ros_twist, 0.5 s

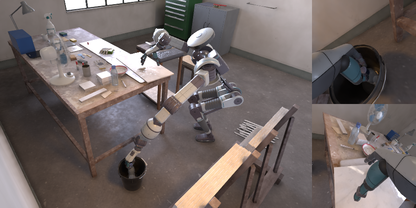R 653 113 917, 0 0 -100, 100 0 0, 119, tips 21 -14 152, 30 130 154, 6 130 155. L 775 670 203, 1 -1 -100, -58 -81 0, 22, tips 21 -34 153, 30 -77 155, 6 -76 154. Camera 555 1843 1731, 2 -81 -59, -100 -4 4

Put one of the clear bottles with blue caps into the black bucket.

right_twist: {linear: {x: 0.000, y: 0.000, z: 0.000}, angular: {x: 0.00, y: 0.00, z: 0.00}}
right_gripper: {position: 0.119}
right_thumb: {thumb_x: 0.000, thumb_y: 0.000, thumb_z: 0.000}
right_index: {index_x: 0.000, index_y: 0.000, index_z: 0.000}
right_middle: {middle_x: 0.000, middle_y: 0.000, middle_z: 0.000}
left_twist: {linear: {x: -0.001, y: 0.001, z: -0.023}, angular: {x: 0.00, y: 0.00, z: 0.00}}
left_gripper: {position: 0.007}
left_thumb: {thumb_x: 0.000, thumb_y: 0.000, thumb_z: 0.000}
left_index: {index_x: 0.000, index_y: 0.000, index_z: 0.000}
left_middle: {middle_x: 0.000, middle_y: 0.000, middle_z: 0.000}
